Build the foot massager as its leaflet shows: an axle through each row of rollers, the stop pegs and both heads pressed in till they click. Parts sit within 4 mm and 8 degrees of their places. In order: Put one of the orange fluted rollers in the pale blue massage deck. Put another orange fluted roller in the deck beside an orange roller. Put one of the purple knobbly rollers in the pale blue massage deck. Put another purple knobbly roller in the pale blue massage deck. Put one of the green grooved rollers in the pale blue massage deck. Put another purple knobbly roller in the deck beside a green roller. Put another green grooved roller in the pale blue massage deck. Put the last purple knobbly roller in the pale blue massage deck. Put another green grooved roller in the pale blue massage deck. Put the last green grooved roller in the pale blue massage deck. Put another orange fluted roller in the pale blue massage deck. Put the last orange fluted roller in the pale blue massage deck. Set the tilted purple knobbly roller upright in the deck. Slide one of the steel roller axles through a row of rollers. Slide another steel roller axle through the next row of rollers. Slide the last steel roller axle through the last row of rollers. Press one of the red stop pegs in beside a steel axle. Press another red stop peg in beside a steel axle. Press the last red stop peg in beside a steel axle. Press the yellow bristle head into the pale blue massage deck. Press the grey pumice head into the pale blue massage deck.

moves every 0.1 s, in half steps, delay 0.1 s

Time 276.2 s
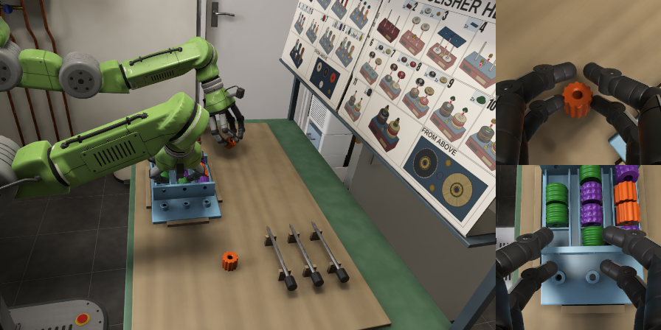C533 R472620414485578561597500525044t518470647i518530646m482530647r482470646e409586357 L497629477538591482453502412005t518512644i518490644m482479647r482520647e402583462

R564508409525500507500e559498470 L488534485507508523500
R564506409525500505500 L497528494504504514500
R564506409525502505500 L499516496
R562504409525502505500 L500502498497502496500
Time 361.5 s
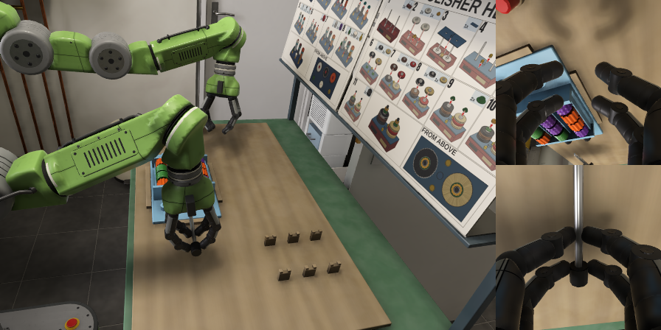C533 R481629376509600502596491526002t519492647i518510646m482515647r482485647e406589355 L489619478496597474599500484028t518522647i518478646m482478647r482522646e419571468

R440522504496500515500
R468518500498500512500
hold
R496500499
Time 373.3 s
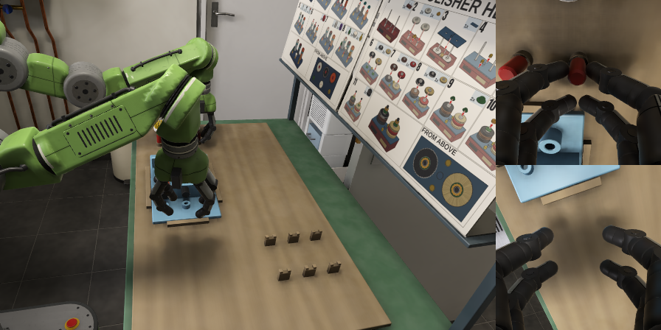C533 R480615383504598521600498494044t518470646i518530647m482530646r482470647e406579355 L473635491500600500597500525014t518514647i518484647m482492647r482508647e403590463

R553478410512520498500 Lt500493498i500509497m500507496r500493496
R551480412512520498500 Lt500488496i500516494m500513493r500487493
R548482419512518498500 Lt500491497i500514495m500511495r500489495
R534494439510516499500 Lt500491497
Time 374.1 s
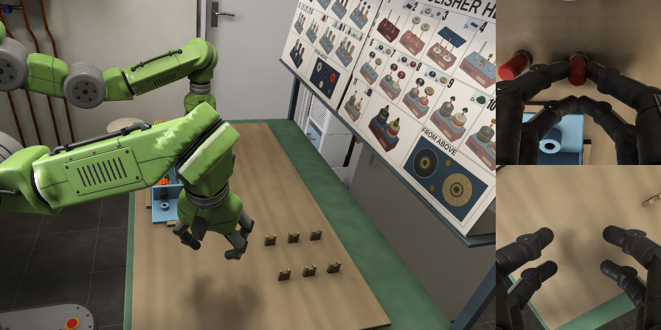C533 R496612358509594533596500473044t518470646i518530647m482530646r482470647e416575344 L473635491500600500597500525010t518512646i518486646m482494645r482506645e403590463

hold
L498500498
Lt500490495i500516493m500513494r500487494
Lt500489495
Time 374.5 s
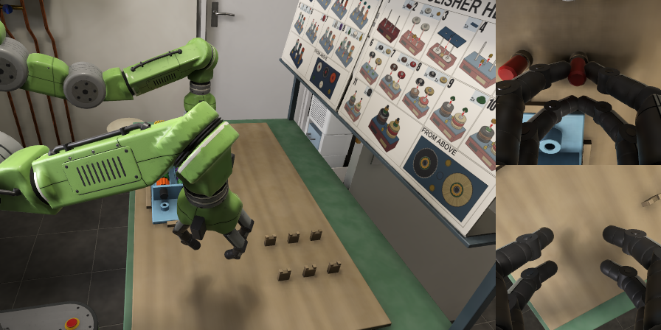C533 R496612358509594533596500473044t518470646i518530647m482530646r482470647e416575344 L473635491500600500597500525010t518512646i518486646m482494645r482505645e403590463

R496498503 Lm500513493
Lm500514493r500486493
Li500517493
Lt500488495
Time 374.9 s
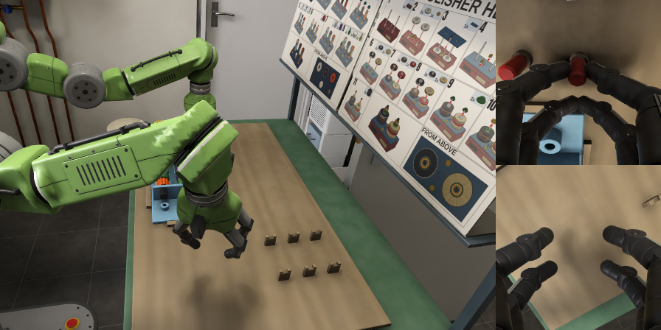C533 R496611359510594533596500473044t518470646i518530647m482530646r482470647e416575344 L473636491500600500597500525010t518512646i518486646m482494645r482505645e403590463

R498500498 Lm500515493r500485493
L498496498i500518492
L498490500
L498474500
L498452500
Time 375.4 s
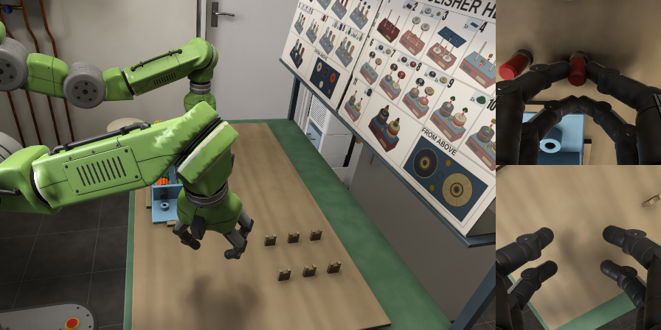C533 R496612359509594533596500473044t518470646i518530647m482530646r482470647e416575344 L473635491500600500597500525010t518512646i518486646m482494645r482505645e403589463

Re508516499 L498434488
L504424467e509446489
R498498500 L510436438
Re504504501 L515460413
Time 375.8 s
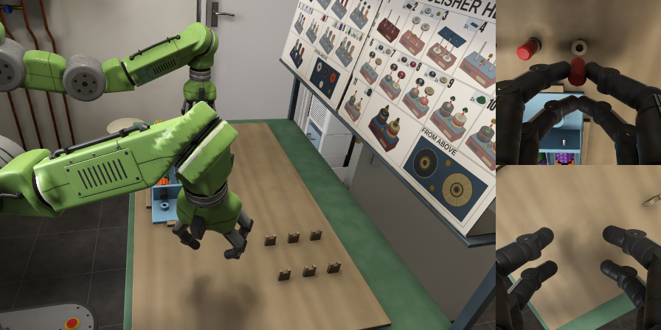C533 R495612359509594533596500473044t518470646i518530647m482530646r482470647e416577344 L474624488500600500597500525010t518512646i518486646m482494645r482505645e404583462

L515488399
L518490395
L518492395
L516494395
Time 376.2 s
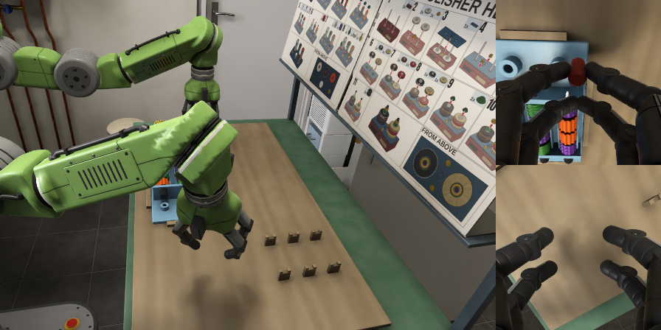C533 R496612358509594533596500473044t518470646i518530647m482530646r482470647e416577344 L477618469500600501597500525010t518512646i518486646m482494645r482505645e405578454

L518492395
L516494395
L516494395
L516494395
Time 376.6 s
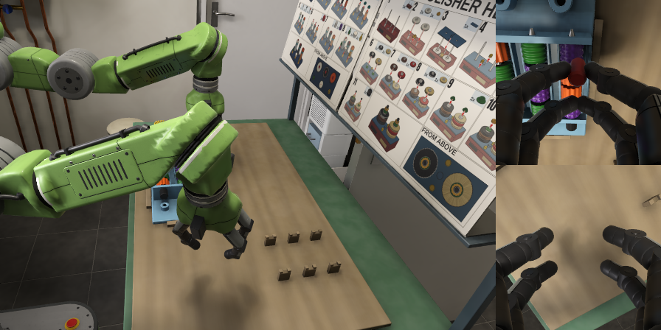C533 R496612359509594533596500473044t518470646i518530647m482530646r482470647e416577344 L482617445500600501597500525010t518512646i518486646m482494645r482505645e408575443

L518492397
L518492397
L515506403
L513528414
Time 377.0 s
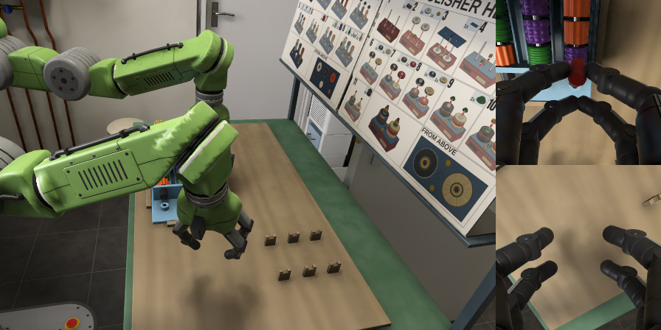C533 R496612358509594533596500473044t518470646i518530647m482530646r482470647e416577344 L486616423499600500597500525010t518512646i518486646m482494645r482505645e412572433

L508548438
L502558471
L499548496
L497524504
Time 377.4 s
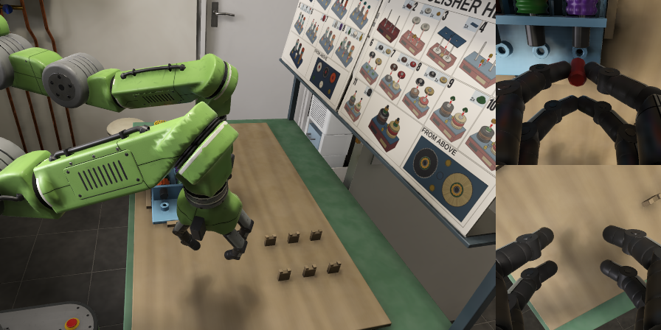C533 R496612358509594533596500473044t518470646i518530647m482530646r482470647e416577344 L488626412499600501597501525010t518512646i518486646m482494645r482505645e413575429

hold
hold
hold
L498500502
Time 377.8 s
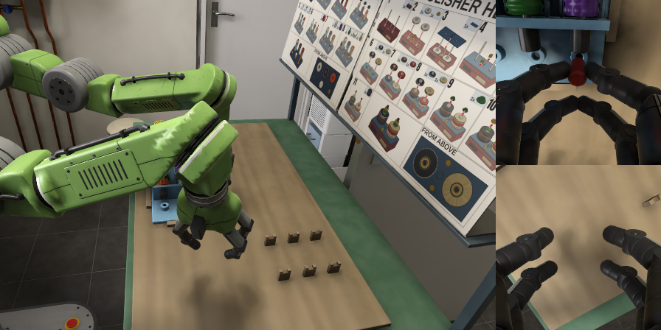C533 R496612358509594533596500473044t518470646i518530647m482530646r482470647e416577344 L488628412500600500597500525010t518512646i518486646m482494645r482505645e413576429

Li500517493m500514493r500486493
L498504502t500489495i500515493m500513493r500487493
L498508502
L498512500t500490495i500514494m500512494r500488494
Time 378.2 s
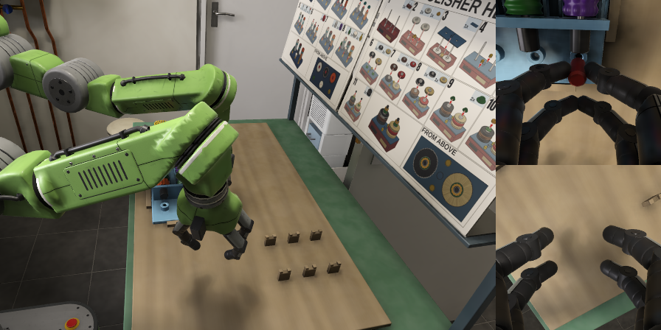C533 R496612358509594533596500473044t518470646i518530647m482530646r482470647e416577344 L488629412500600500597500525010t518512646i518486646m482494645r482505645e413577430

L498512500t500490496i500514495r500489495
L498512500t500491496i500513495m500511495
L498510502
L496508503
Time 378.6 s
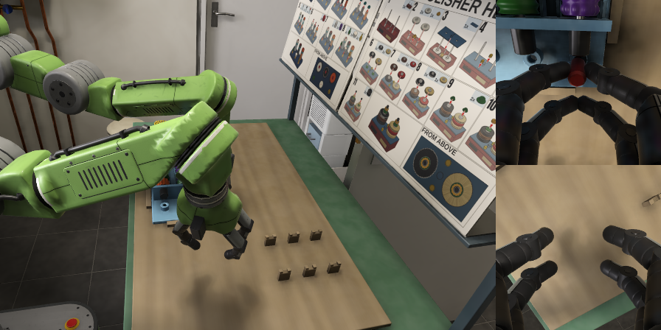C533 R496612358509594533596500473044t518470646i518530647m482530646r482470647e416577344 L488631412500600500597500525010t519512646i518486646m482494645r482505645e413577429

L496508503
L496508503r500490495
hold
hold
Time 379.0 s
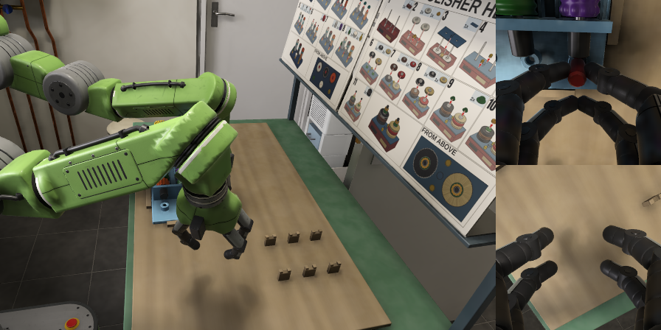C533 R495612358510594533596500473044t518470646i518530647m482530646r482470647e417577344 L488632412500600500597500525010t518512646i518486646m482494645r482506645e413578430

hold
L496506501t500486494i500521491m500518490r500482490
L496510501t500479489i500530484m500527483r500473483
L496514501i500531484
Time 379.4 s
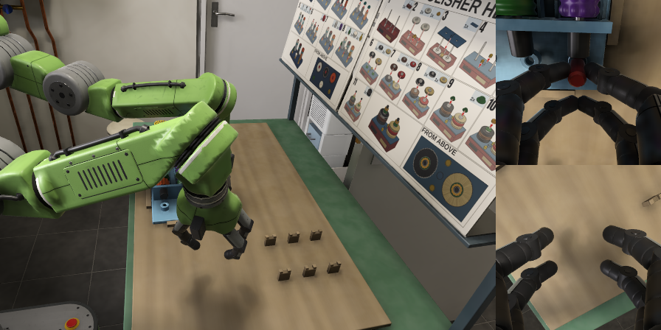C533 R495612358509594533596500473044t518470646i518530647m482530646r482470647e417577344 L488632412500600500597500525010t519511646i518486646m482495645r482505645e413578429

L496516503t500479489m500527483r500473483
L496518503
L496520503
L494522503
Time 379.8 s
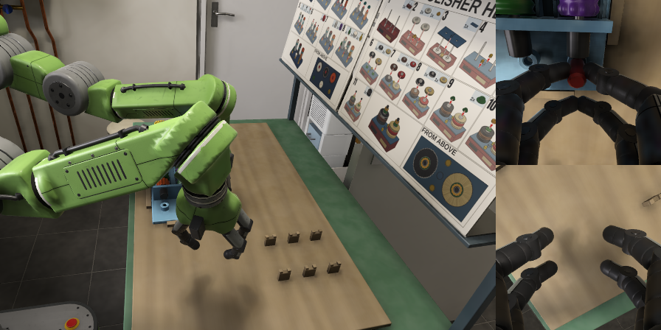C533 R495611358510594533596500473044t518470646i518530647m482530646r482470647e417577344 L488633412500600500597499525009t519511645i518486645m482495645r482505645e413578429

L496522503
L494520501
hold
hold
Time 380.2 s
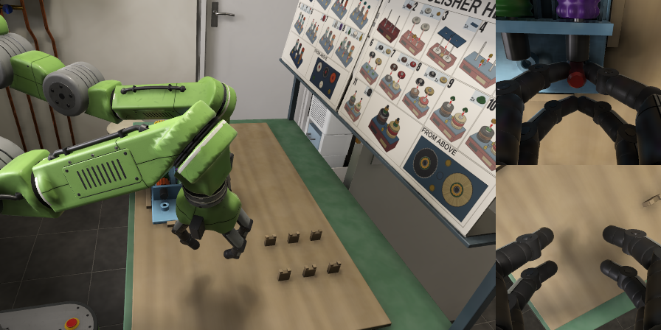C533 R495611358510594533596500473044t518470646i518530647m482530646r482470647e417577344 L488634413501600501597499525009t519510645i518486645m482495645r482505645e413579429

hold
L496508501
L496498501t500485493i500524489m500521488r500479488
L496496501t500494498i500509497m500508497r500492497
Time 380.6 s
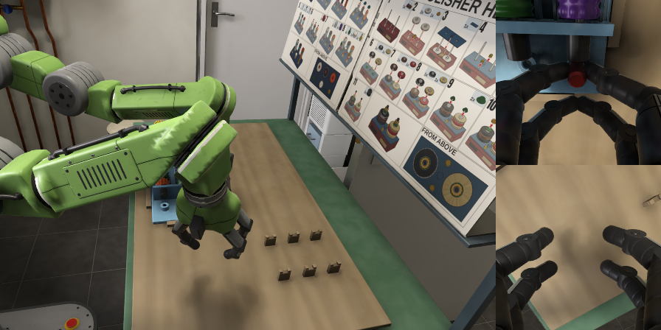C533 R496612358509594533596500473044t518470646i518530647m482530646r482470647e417577344 L488634413500600501597500525009t519511645i518486646m482495645r482505645e413578429

Lt500500499i500499500m500499500r500501500
Lt500501500m500499500r500501500
Lt500501499i500499499m500499499r500502499
Lt500502500i500498500m500498500
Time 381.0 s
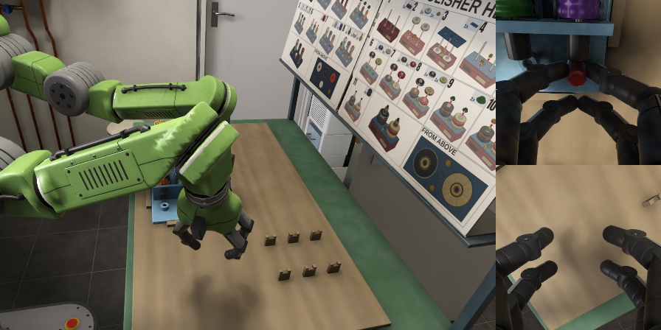C533 R496612358509594533596500473044t518470646i518530647m482530646r482470647e416577344 L488633413500600500597500525013t519513646i518484646m482493646r482507646e413578430

Lt500504500i500495500m500494500r500506500
Lt500506500i500495501m500491501r500509501
Lt500505501i500497501m500491501r500509502
Lt500501501i500500501
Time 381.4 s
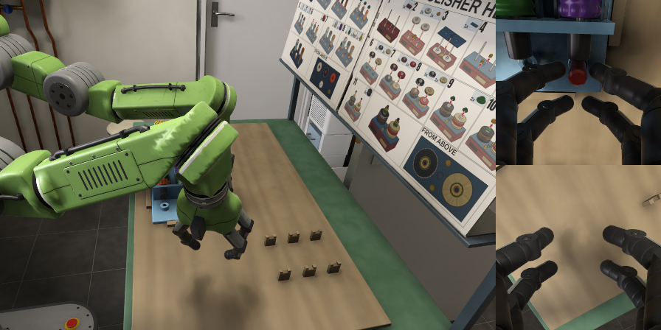C533 R496612358509594533596500473044t518470646i518530647m482530646r482470647e416577344 L488633412500600500597500525022t519518646i518480646m482486646r482513646e413578430

Li500502500r500504500
Lt500499500r500502500
L496492501m500499500
L496470501
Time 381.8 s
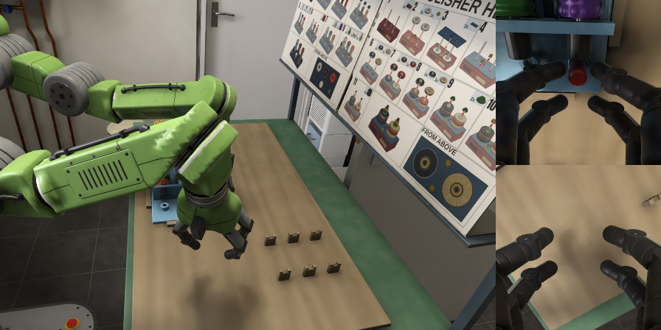C533 R496612358509594533596500473044t518470646i518530647m482530646r482470647e416577344 L488633412500600500597500525021t519518647i518481646m482482647r482518646e413578430

L495448507
L485444536
L471456570t500503500i500497500m500497500r500503500
L462474594t500504500m500496500r500504500
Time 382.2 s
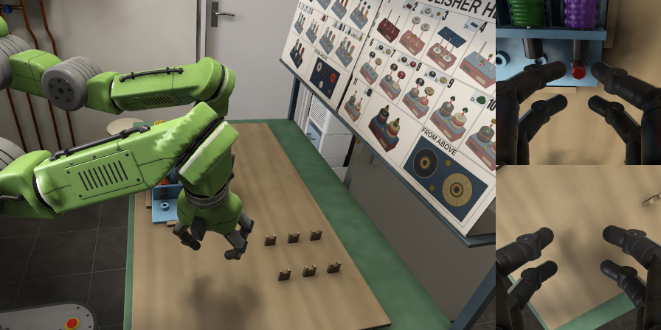C533 R496612358509594533596500473044t518470646i518530647m482530646r482470647e416577344 L486623419501600500597499525022t519519647i518481646m482481647r482518646e410576433

L457490603m500497500
L455502605
L455504605
L457504605
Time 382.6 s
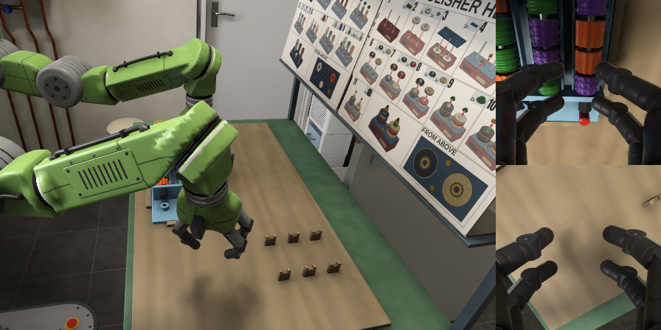C533 R496612359509594533596500473044t518470646i518530647m482530646r482470647e417577344 L477623440501600500597499525028t519522647i518478646m482478647r482522646e402580442

L457502605
L455502605
L455502605
Re502502500 L457502605e476498535
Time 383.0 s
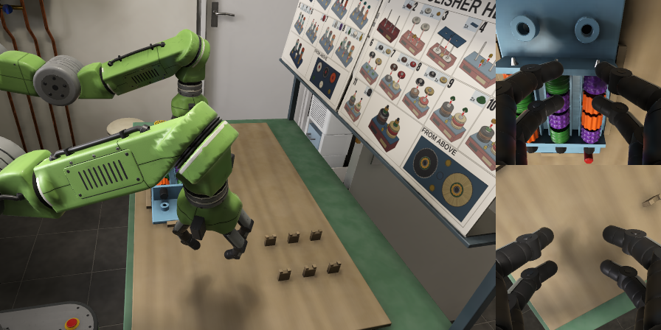C533 R496612358509594533596500473044t518470646i518530647m482530646r482470647e417577344 L469623461500600500597500525028t519522647i518478646m482478647r482522646e395582450

Re502504500 L457502605e478494535
L457504601
L460506594
L471508570
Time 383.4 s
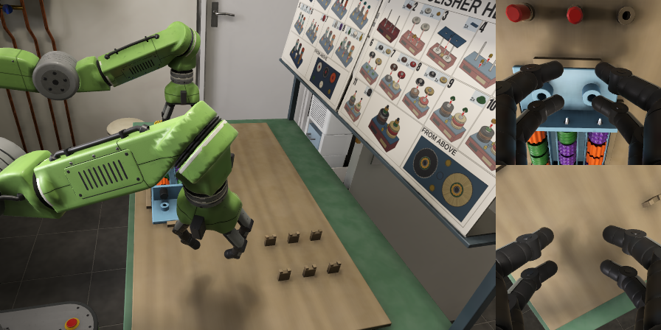C533 R496612359510594533596500473044t518470646i518530647m482530646r482470647e417578344 L462624479500600499597500525028t519522647i518478646m482478647r482522646e391582455

L480512545
L489510520
hold
hold
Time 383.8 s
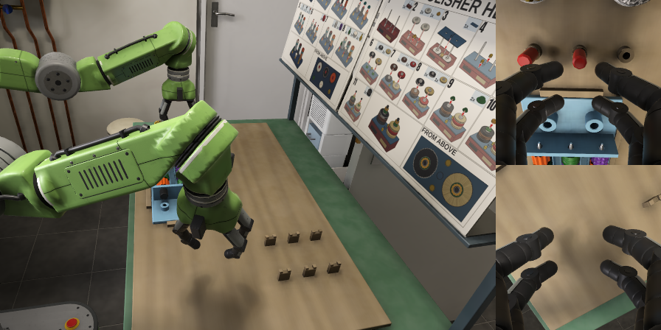C533 R496612359509594533596500473044t518470646i518530647m482530646r482470647e417578344 L458626488500600500597500525028t519522647i518478646m482478647r482522646e389584459

hold
L500506498
L501516496500502500500
L501524496
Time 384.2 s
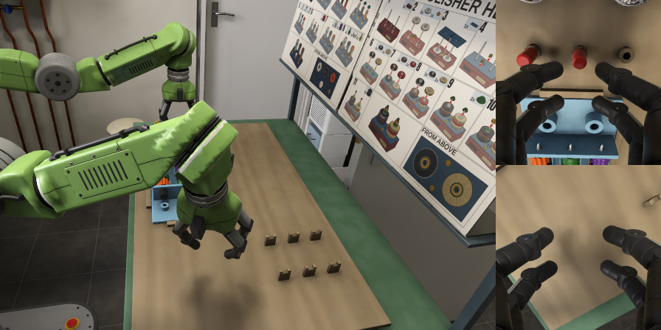C533 R495612359509594533596500473044t518470646i518530647m482530646r482470647e417578344 L459628487500600500597500524028t519522647i518478646m482478647r482522646e390585459

L500530498
L498530498
L498528498t500497500i500502500m500503500r500498500
L496520499t500495500i500505500m500505500r500495500
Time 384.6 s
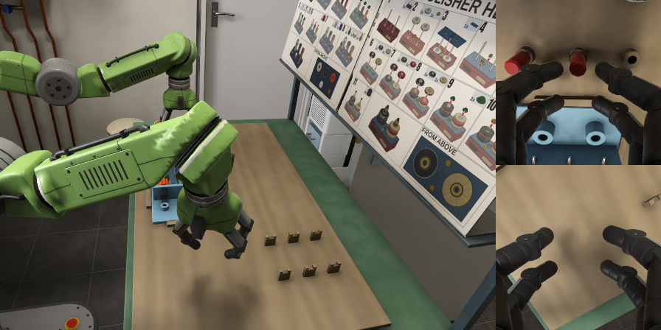C533 R496612359509594533596500473044t518470646i518530647m482530646r482470647e417578344 L459634487500600500597500524028t519522647i518478646m482479647r482522646e389588458

L498512500
Lt500496500i500504500m500504500r500496500
L498500500t500496499i500505499m500506499r500495499
Lt500499500i500501500m500501500r500498500
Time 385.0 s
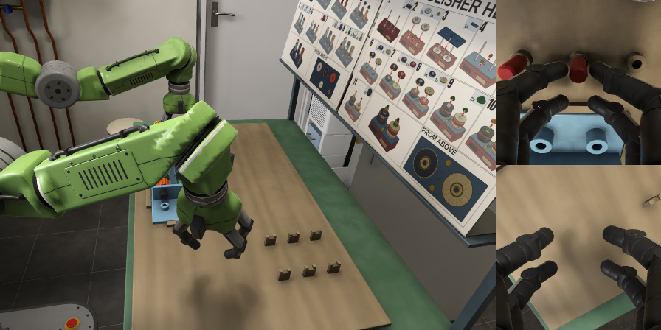C533 R496612359509594533596500473044t518470646i518530647m482530646r482470647e417578344 L459635487500600500597500524018t519517647i518483646m482483647r482517646e389589458

Lt500496500i500504500m500505500r500496500
Lr500496500
Lt500495500i500504500m500504500r500496500
Lt500501500i500499500m500505500r500496500
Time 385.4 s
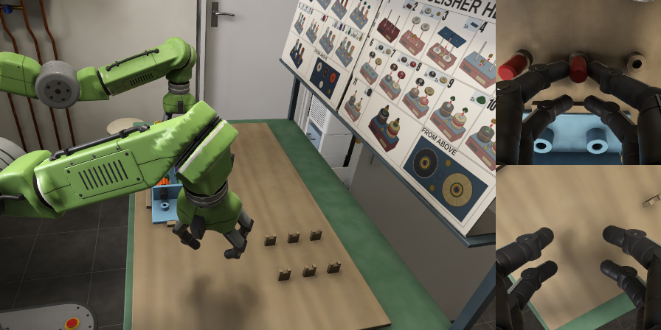C533 R496612359509594533596500473044t518470646i518530647m482530646r482470647e417578344 L459635487500600500597500524013t519514647i518485647m482489646r482512646e389589458

Lm500505500r500496500
Lm500505500r500496500
Lm500505500r500496500
Lr500496500
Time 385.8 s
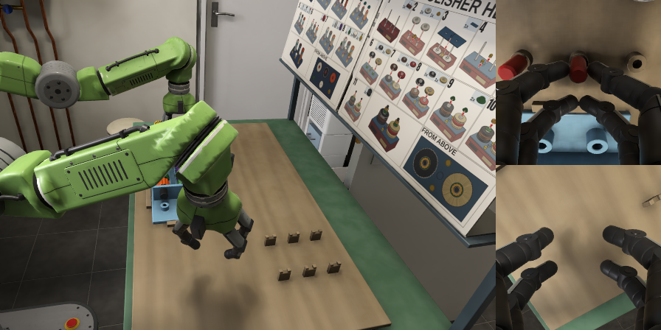C533 R496612359509594533596500473044t518470646i518530647m482530646r482470647e417578344 L459635487500600500597500524016t519515647i518484647m482493647r482509646e389589458

Lt500498499i500503499m500502499r500499499
Lt500493497i500510496m500509495r500492496
Lt500488496i500517494m500515492r500485493
Lt500487494i500519492m500518490r500482491
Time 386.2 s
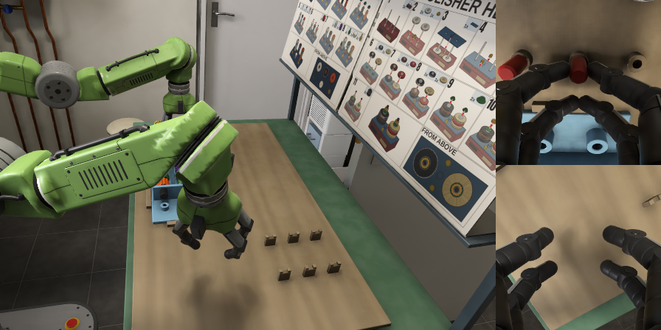C533 R496612359509594533596500473044t518470646i518530647m482530646r482470647e417578344 L459635487500600500597500524011t519513646i518486646m482495646r482507646e389589458

Lt500488495m500517491
Li500517493
Lr500484492
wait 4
L498500500
hold
hold
L498498500
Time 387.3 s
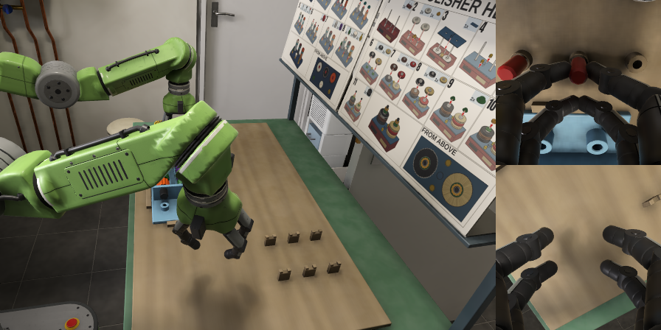C533 R496612359509594533596500473044t518470646i518530647m482530646r482470647e417578344 L459636487500600500597500524011t519513646i518486646m482496646r482506646e389589458

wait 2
L498492500
L498484500
L498464500
L497446496
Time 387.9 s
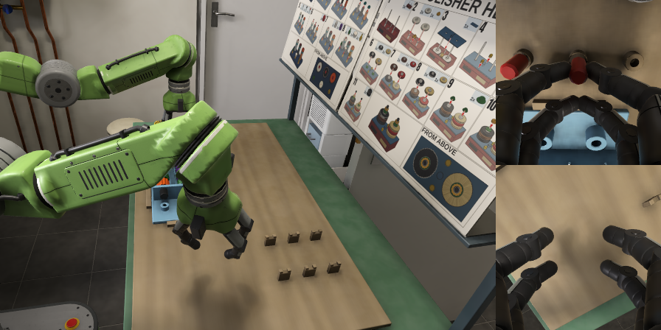C533 R496612359509594533596500473044t518470646i518530647m482530646r482470647e417578344 L459632487500600500597500524011t519513646i518486646m482496646r482506646e389587458

L503428477
L508426455
L515448427
L518476407
